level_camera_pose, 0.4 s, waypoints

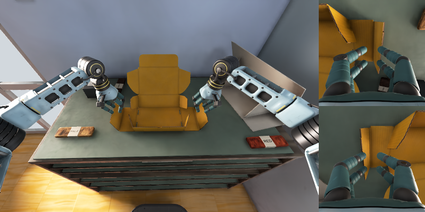R 202 461 405, -15 99 0, -99 -15 -2, 22, tips 19 -20 131, 19 19 130, -19 18 130, -19 -20 131. L -205 461 401, 14 99 1, -99 14 -1, 22, tips 19 20 131, 19 -18 131, -19 -19 130, -19 20 131. Base. Head 0 48. Camera 1363, 0 74 67, 100 0 0
R551615351485599500401485498022t500500500i500500500m500500500r500500500 L449615350514599501401514499022t500500500i500500500m500500500r500500500 B500500500 E500500

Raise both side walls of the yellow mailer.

R559616352455589499411455498025t500499500i500502501m500502501r500499500 L440616351545589500411545499025i500498500m500499500
